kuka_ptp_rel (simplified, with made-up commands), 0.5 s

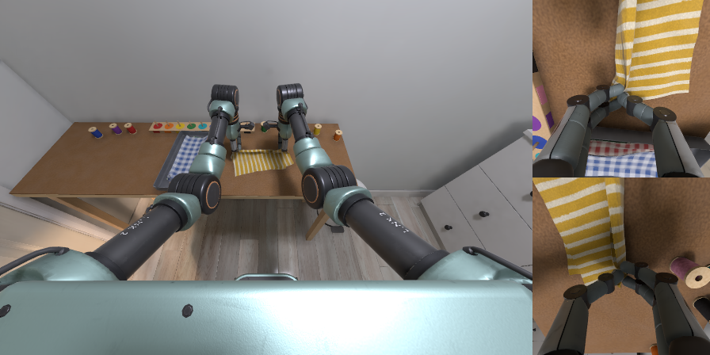R joints 54 -17 47 -10 -102 11, 646 -71 35, 0 1 -100, 100 2 0, 0, tips 0 -5 142, 12 7 145, -12 8 145. L joints 50 -12 56 -8 -106 8, 642 125 35, 0 0 -100, -100 -2 0, 0, tips 0 3 142, 12 -5 145, -12 -5 145. Torso joints 621. Base. Head 0 56. Camera 126 0 590, 56 0 -83, 0 -100 0

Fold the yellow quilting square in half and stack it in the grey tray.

R: PTP_REL {A1 -0.09, A2 -0.01, A3 -0.05, A4 -0.03, A5 0.14, A6 0.01}
L: PTP_REL {A1 -0.02, A2 -0.09, A3 -0.16, A4 -0.03, A5 0.10, A6 0.59}
L: SET_thumb({thumb_x 0.0, thumb_y 12.5, thumb_z 6.7})
L: SET_index({index_x 0.0, index_y -12.0, index_z 4.2})
L: SET_middle({middle_x 0.0, middle_y -11.3, middle_z 4.4})
